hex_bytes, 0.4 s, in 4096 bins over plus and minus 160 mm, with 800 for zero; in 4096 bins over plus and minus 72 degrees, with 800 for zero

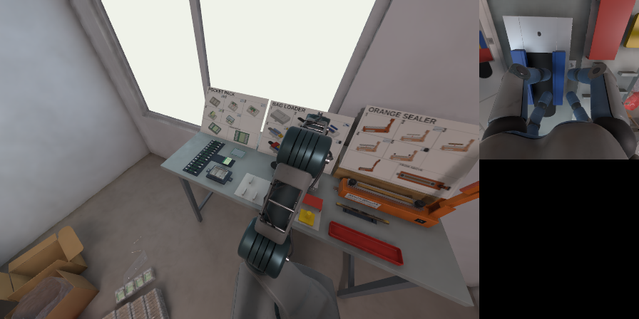R 278 594 497, 0 100 0, -94 0 -34, 49, tips 0 -34 157, 34 0 157, 0 34 157, -34 0 158. Base. Camera 1521, 0 71 70, 100 0 0

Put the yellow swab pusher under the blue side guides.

BEA9386F68037FF80EC9980082D8017D38008008007D9800822800800800800800
